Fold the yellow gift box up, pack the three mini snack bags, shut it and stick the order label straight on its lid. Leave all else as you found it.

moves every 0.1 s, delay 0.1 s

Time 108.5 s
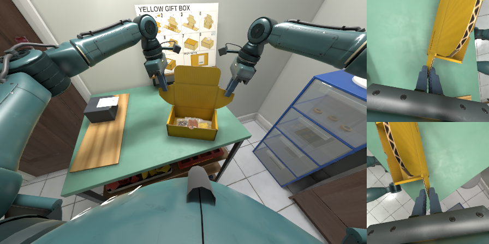C547 R548577358479598500514503599004e601526295 L484577367520598495488497401003e423536315 E506547

R498500495501514499500e506493494 L501500495501486500500
R496500491502525499500e510490490 L501500491502475500500e484496495
R494500488501533499500e509489490 L502500488502467500500e483494494
R492500489501536499500e506488492 L504500487501463500500e487494494
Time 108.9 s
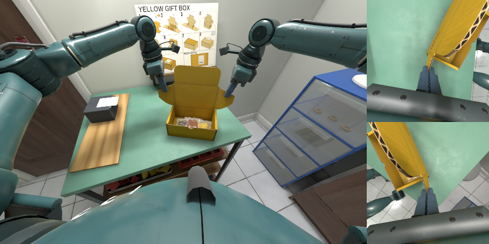C547 R547577355481598508540500592002e604524293 L484577365521598503514500401002e419535314 E506547

R491500490500537500500e501487495 L506500488500462501500e493494496
R490500491499538500500e496486498 L507500488500462501500e498493498
R488500492499538500500 L509500489500462501500e503492500
R487500494499538500500 L510500491500462500500
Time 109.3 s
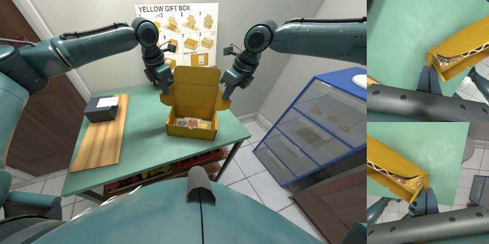C547 R544577351488598517582500557002e605519290 L486577359516598514565500424002e415533312 E506547

R486500496499537500500 L511500493500462500500
R486500497500536500500 L512500494501463500500
R486501495503533500500e483486504 L512502493504467499500
R488503493507528500500e486485501 L510504491508473498500
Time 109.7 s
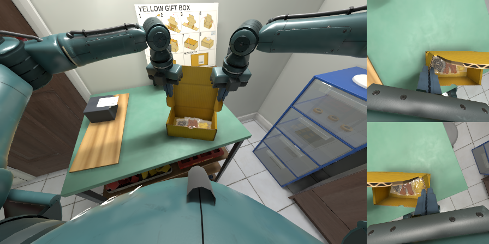C547 R539577349500598522600499505002e600514292 L490577356506598521595500470002e419530313 E506547

R490507489515518500500e494485496 L506508487516483497500
R493511485522508498500 L502512484523492496500
R494514482525502497500 L500515483526497496500
R495516483525500497500 L499517484527499497500
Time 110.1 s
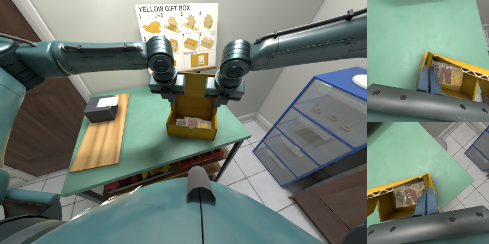C547 R536580344509588547598500481002e596507290 L491580351505589546600499492002e416529312 E506547

R496519484525499497500 L499519485527500497500e496513500
R496521486525499496500 L499521487527501497500e503516503
R496522488525499496500 L499522490527501497500e508525505
R496522490524499497500e476541526 L500522491526501497500e513531507
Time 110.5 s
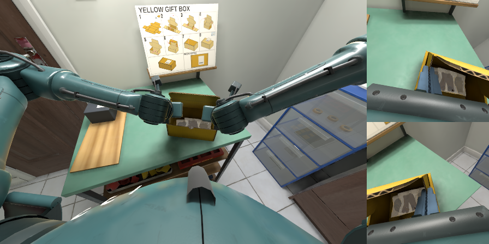C547 R535588338513562577598502482002e591509294 L491588345509563578600496491002e413535311 E506547

R497519492519499498500e482543522 L501518493521500498500e514528507
R497514495513499498500e487535515 L501514495514500499500e513520505
R497509497506499499500e494521507 L501508497507500500500
R497504498501499500500
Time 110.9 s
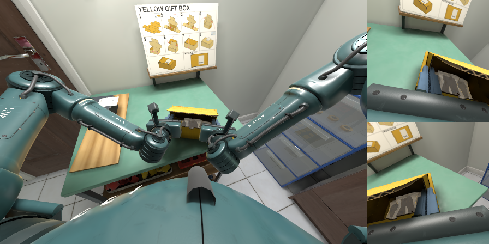C547 R535593336515537592598504483002e582524303 L490594343511537592599495490002e418546313 E506547

L502502500
hold
R497502499498498500540 L502502500499500501540
R497500499496498500540 L502500501497500502540
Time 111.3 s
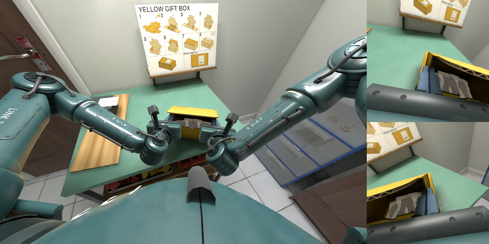C547 R535594336514537592598505483004e582526304 L490594342511536592599494490002e418547314 E506547

R499496501493499500540 L501497502493500502540
R500490502488500501540 L500490503487500503538
R501483503482500502540 L499484503482500503500
R501475501477500503540e529466476 L499475501478500503500e488467493
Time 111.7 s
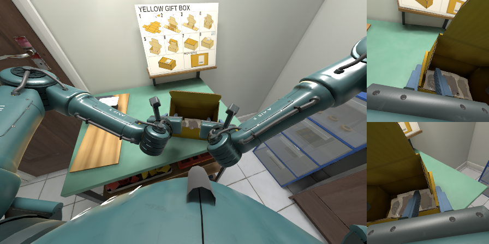C547 R535591336513549586599503483040e586522301 L491591343510549587599496491034e417543313 E506547

R500470498476499504540e529466472 L499470498477501503500e488465491
R502472495479492503532e532475470 L496470495485507501500e479475485
R507480495484484501500 L492475495497513498500e466489479
R513491497488476500500 L487482499509520494500e452505467
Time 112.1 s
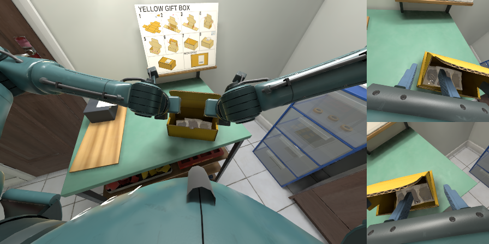C547 R535580335505574567599502490076e598509290 L490579342514569571599496485050e410531309 E506547

R517499500490470500500 L485488502516524492500
R518502502491468500500 L484491504518526491500
R517503502492468500500 L486491504518526491500
R513505504494468499500 L489491503518526492500
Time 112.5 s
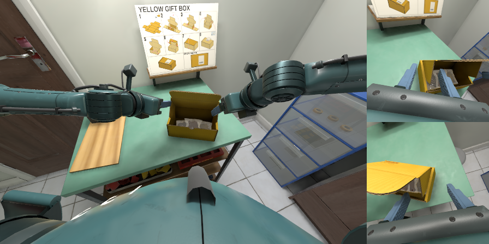C547 R542579335479584551595504532085e617512276 L483574343547549574586493450050e388536291 E506547

R509508506496467498500 L492492502519527493500
R504512507497465496500 L496492501520528494500
R499515509499465495500 L500493500520529496500
R496516509500465495500e492515518 L502493499520529496500
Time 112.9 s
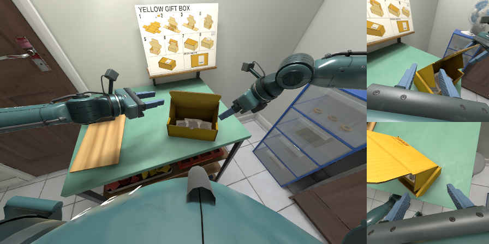C547 R545583337462587531568504573085e623519272 L481570344577524559560505420050e376542273 E506547

R495516509501465495500e489514520 L502493499520529496500
R496515509501468496500e487512520 L502493499520529496500
R497514508501472496500 L503492499520529496500
R498509505501481497500 L503492499520528496500
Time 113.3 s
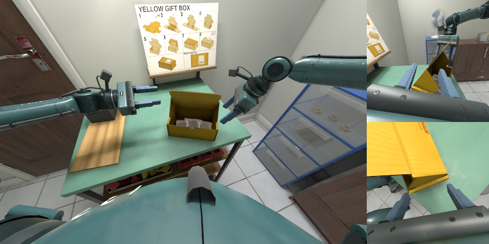C547 R543589341457590511527501596085e618525281 L481567344596507526523530408050e377546275 E506547

R498504502501490498500 L503492499519527496500
L502493499515522497500
L502495499511516498500
R501500500500500500500 L501498499506509499500
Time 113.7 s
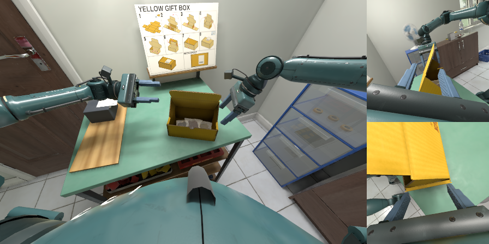C547 R543591342459591506513500599085e615527284 L482564344600500492493553415050e385549287 E506547

hold
hold
R497504500 L507501496502500500486
R495510500 L514502493503500499500
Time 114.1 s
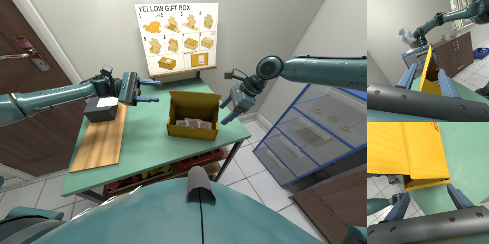C547 R543591342458591506513500599085e615527284 L482564343599500487489556418049e387549290 E506547

R494514499500501500500 L520502493503501499500
R495515499 L523501495
R497515499 L523500495
R498513500 L519500497
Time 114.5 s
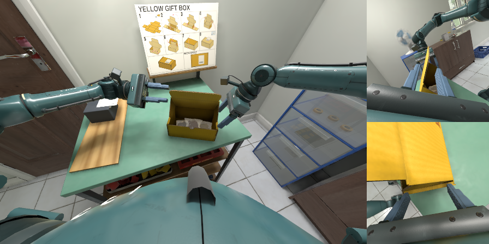C547 R540597342459591506514500599085e614530286 L491564341599499486489559420036e389551292 E506547

R499511500 L511500498
R500514500 L504501500
L501501501
hold
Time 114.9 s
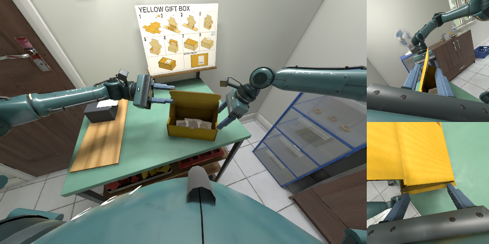C547 R540598342457590506514500599085e614531287 L495564340599500486489559420036e391552295 E506547

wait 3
L500501502
L500501503
hold
L500501502
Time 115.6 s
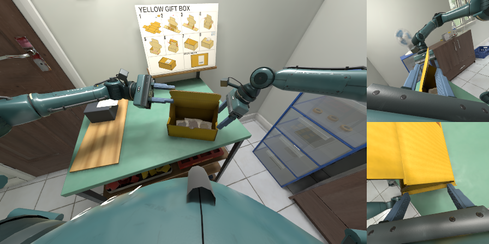C547 R540598342457590506514500599085e615531286 L495564340599500486489559420036e391552295 E506547

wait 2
L501501501501500500464
hold
L502502500502500500500
L503502500503500500500
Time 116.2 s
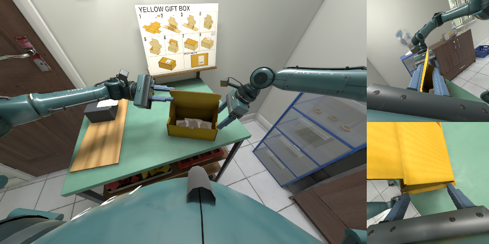C547 R540598342457590506514500599085e615531286 L495564340599500486489560421019e391552295 E506547

L503503499507500499500
L502505498512500498500
L502508496520500497500
L502511494527500496500
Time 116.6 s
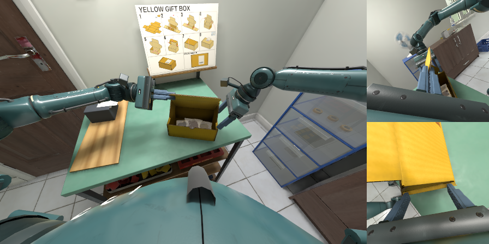C547 R540598342457590506514500599085e615531286 L496565339599500486490571430002e391553294 E506547

L501514495532500495500
L501515496534500495500
L502515498534500495500
L502516499533500495500
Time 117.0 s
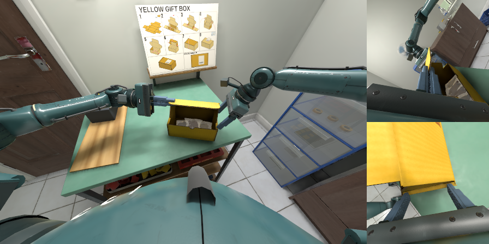C547 R540598342457590506514500599085e615531287 L495570336599500486496595469002e390558292 E506547

L503516501533500495500
L503517503534500495500
L503517504534500495500
L504516505533499495500
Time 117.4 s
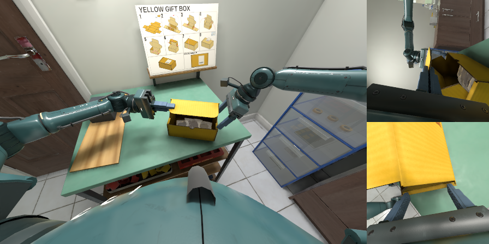C547 R540598342457590506514500599085e615531287 L495576336599499485503598519002e391564290 E506547

L504516507532499496500e507512501
L504515509531499496500e508511503
L504513509526499496500
L504511507518499498500
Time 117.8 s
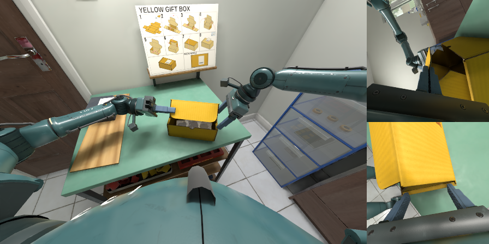C547 R540598343457590506514500599085e615531287 L496581338599500485509579561002e393570290 E506547

L504508505509499499500
hold
hold
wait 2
L499501501501499500540
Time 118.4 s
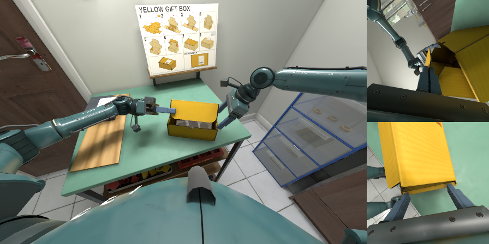C547 R540598343457590506514500599085e615531287 L496582339599500485511570571002e394572290 E506547

L494497499503499500540
L485492498506500499540
L478490499509500499540
L477488502512500500540
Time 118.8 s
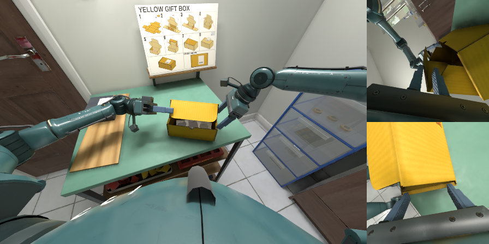C547 R540598342457590506514500599085e615531287 L493580338599500485511566575026e392571288 E506547

L480485506515500501535
L489482512520501502500
L499481517524502504500
L513480515523502506500
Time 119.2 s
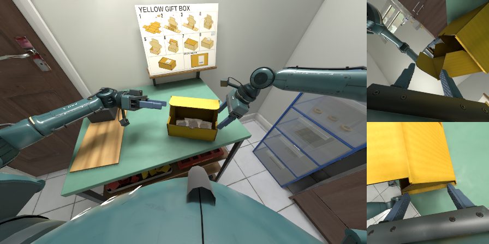C547 R540598342457590507514500599085e615531286 L485573339599505486510547588062e388567286 E506547

L523482510519502506500
L533490504513502504500
L537498500507501502500e516498517
L534502499504500501500e515501514
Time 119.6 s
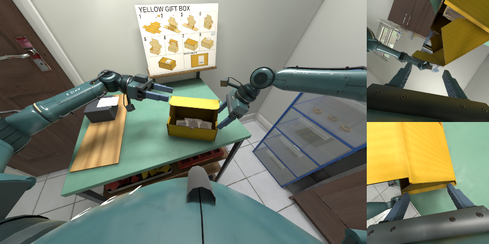C547 R540598342457590506514500599085e615531286 L494566343598516485511521597070e393564294 E506547

L526503500502500500500e512500511
L514503500e507501506
L505501501
hold
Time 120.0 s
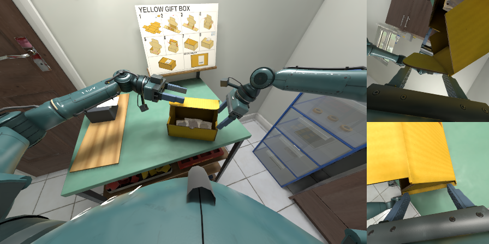C547 R540598342457590506514500599085e615531286 L505567343597517486511517598070e398564298 E506547

L500501502500500500500
L500502502
L501507503
L501514504501500500500
L500520500503501499500
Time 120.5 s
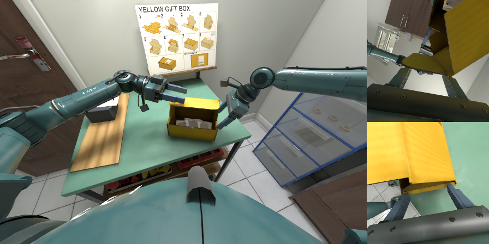C547 R540598342457590506514500599085e615531286 L505568343597517486511517598070e399565299 E506547

L500523495506501499500
L500524494512502498500
L500524497518503498500
L500522505523504497500
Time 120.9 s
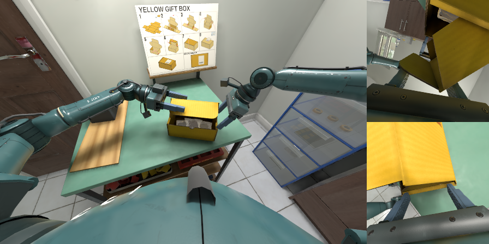C547 R540598342457590507514500599085e615531286 L505576341598517486513507599070e399570296 E506547

L501519511526504496500
L501519512521504497500
L500521509512502499500
L500523502500500500500
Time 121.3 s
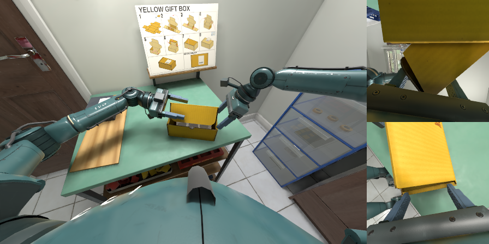C547 R540598342457590507514500599085e615531287 L506584344597517485519473594070e403576296 E506547

L499524496491498502500
L498518489485497503500
L497516484481496504500e487497491
R500514499 L497514485483497504500
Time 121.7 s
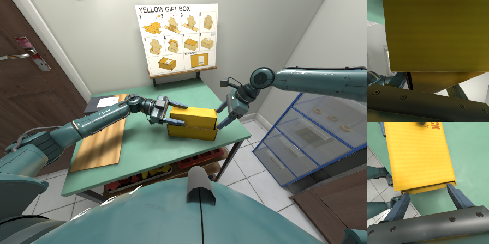C547 R540598343457590506514500599085e614531287 L505592342598516486517480596071e403579294 E506547

L498513489487498503500
L499510494492499501500
L500505498496500501500
hold
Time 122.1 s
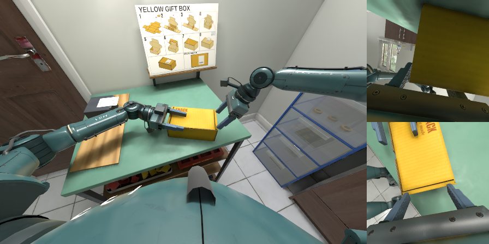C547 R540598342456590505514501599085e614532287 L505595337598516487514498599070e400579291 E506547

hold
hold
hold
R500510499e498495502 L500502500e500495501
R500502499e498488502 L500494500e500488501
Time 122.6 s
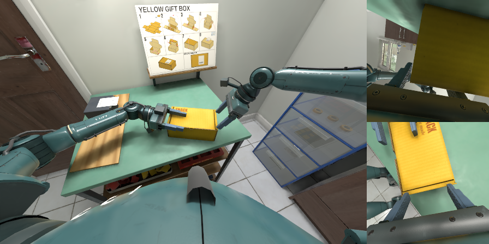C547 R540598342456590505514501599085e614532287 L505595337598516486514498599070e400579291 E506547

R500492499e499482501 L500484500e500481501
R500481500e500477500 L500474499e499476501
R500474501e500475499 L500473499e499476501
R500477501e500478500 L500478500e500479500
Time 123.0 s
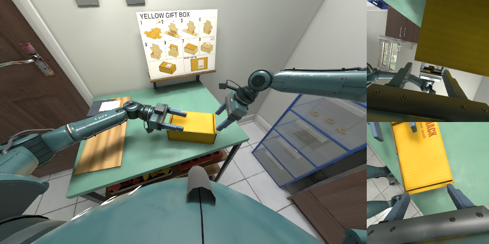C547 R540600342458591506514500599085e614532287 L505595337597517486514500599070e399579291 E506547

R500482500e500480500 L500483500e501480500
R501488500e500482501 L500488500e502482499
L500495500
R500500500
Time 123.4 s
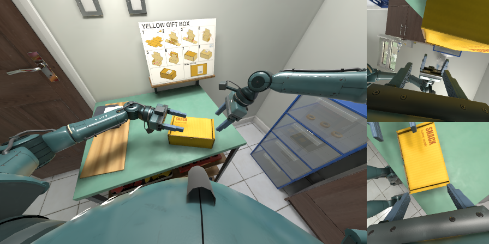C547 R540601342458591506514500599085e614532287 L504597337597517486514500599070e399579291 E506547

hold
hold
hold
R502499501498505499500 L494500500497496500490
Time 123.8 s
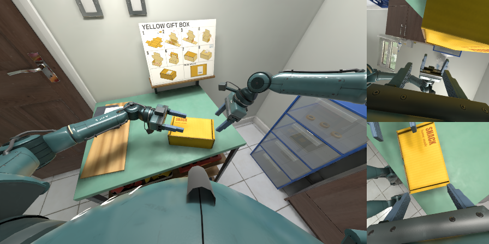C547 R540601342458591506514500599085e614532287 L504597337597517486514500599070e400579291 E506547

R504497501496511498500 L486500501493490500500
R506495501493518495500 L476500501487483500500
R508494501490525494500 L468500501483478501500
R508494502489528493500e490482504 L465501503481476500500
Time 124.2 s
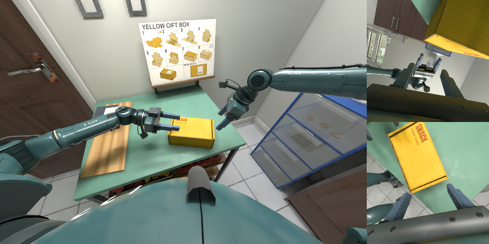C547 R542600342464593507534506594085e613529287 L497597337599517501496514599060e393577285 E506547

R509494502488529493500e487480505 L467501505481475498500
R508494503489530493500 L473501509481475495500
R506496503490530493500 L478501514482476492500
R500500504492530493500 L482502518483476490500
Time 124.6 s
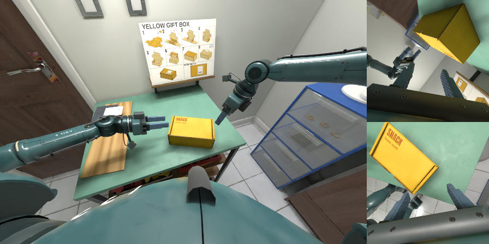C547 R546597343477597505571514569085e608521289 L484597340593517532464541584060e382570272 E506547

R495504506494530493500 L483503519483475488500
R491506506495531492500 L484503520483475488500
R490507506495531492500 L484503520484475488500
R490507506496530493500e477500513 L485502520484475488500
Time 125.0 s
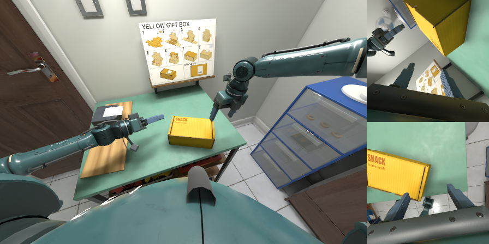C547 R543599345490599503595509529085e600517293 L477597348579514560448567553060e381575265 E506547

R491507505496528494500e478502512 L484502519483475488500
R493505504497522495500 L485501519484475487500
R495503503498515496500 L484502518486475487500
L482501514489474487500
